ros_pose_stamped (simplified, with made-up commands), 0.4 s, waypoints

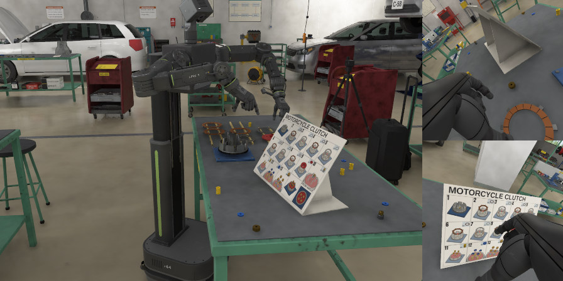R 466 -300 1148, -7 29 -96, 100 7 -5, 61, tips 13 -11 103, 13 89 104, 5 37 63, -8 34 56, -18 33 50. L 485 126 1010, -11 -12 -99, -72 69 0, 40, tips 13 -3 104, 13 -76 105, 5 -36 63, -8 -34 56, -18 -33 51. Base. Camera 975 -1692 1504, -41 86 -31, 90 43 0
right_pose: {position: {x: 0.4662, y: -0.3004, z: 1.1475}, orientation: {x: -0.675, y: -0.723, z: -0.082, w: 0.123}}
right_gripper: {position: 0.0607}
right_thumb: {thumb_x: 0.0127, thumb_y: -0.0106, thumb_z: 0.1032}
right_index: {index_x: 0.0128, index_y: 0.0888, index_z: 0.1039}
right_middle: {middle_x: 0.0050, middle_y: 0.0366, middle_z: 0.0626}
right_ring: {ring_x: -0.0084, ring_y: 0.0339, ring_z: 0.0556}
right_little: {little_x: -0.0180, little_y: 0.0331, little_z: 0.0501}
left_pose: {position: {x: 0.4846, y: 0.1258, z: 1.0099}, orientation: {x: 0.390, y: -0.917, z: 0.033, w: 0.072}}
left_gripper: {position: 0.0405}
left_thumb: {thumb_x: 0.0128, thumb_y: -0.0029, thumb_z: 0.1042}
left_index: {index_x: 0.0131, index_y: -0.0757, index_z: 0.1050}
left_middle: {middle_x: 0.0048, middle_y: -0.0363, middle_z: 0.0627}
left_ring: {ring_x: -0.0085, ring_y: -0.0338, ring_z: 0.0558}
left_little: {little_x: -0.0181, little_y: -0.0331, little_z: 0.0506}
base: {forward: 0.0000, left: 0.0000, turn_left: 0.000}

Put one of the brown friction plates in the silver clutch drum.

right_pose: {position: {x: 0.4620, y: -0.1143, z: 1.1189}, orientation: {x: -0.477, y: -0.874, z: -0.046, w: 0.080}}
right_gripper: {position: 0.0608}
right_thumb: {thumb_x: 0.0125, thumb_y: -0.0103, thumb_z: 0.1033}
right_index: {index_x: 0.0127, index_y: 0.0889, index_z: 0.1042}
right_middle: {middle_x: 0.0050, middle_y: 0.0366, middle_z: 0.0625}
right_ring: {ring_x: -0.0085, ring_y: 0.0342, ring_z: 0.0558}
right_little: {little_x: -0.0172, little_y: 0.0322, little_z: 0.0505}
left_pose: {position: {x: 0.4844, y: 0.1272, z: 1.0092}, orientation: {x: 0.390, y: -0.918, z: 0.034, w: 0.073}}
left_gripper: {position: 0.0404}
left_thumb: {thumb_x: 0.0128, thumb_y: -0.0028, thumb_z: 0.1041}
left_index: {index_x: 0.0131, index_y: -0.0759, index_z: 0.1050}
left_middle: {middle_x: 0.0048, middle_y: -0.0363, middle_z: 0.0620}
left_little: {little_x: -0.0179, little_y: -0.0331, little_z: 0.0507}
base: {forward: 0.0001, left: -0.0002, turn_left: 0.000}
